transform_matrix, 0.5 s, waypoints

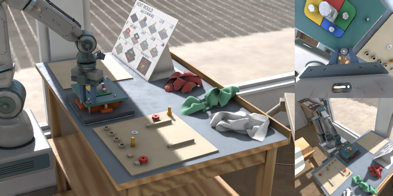R 339 -38 932, -1 0 -100, 63 -78 0, 32. Base. Camera -125 -1539 1674, 38 82 -43, 91 -43 0
matrix: 0.776 0.631 -0.006 0.339 0.631 -0.776 -0.001 -0.038 -0.005 -0.003 -1.000 0.932; gripper: 0.032
base: 0.000 0.000 0.000

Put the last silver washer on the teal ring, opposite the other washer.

matrix: 0.776 0.631 -0.007 0.344 0.631 -0.776 -0.001 -0.045 -0.006 -0.004 -1.000 0.963; gripper: 0.031
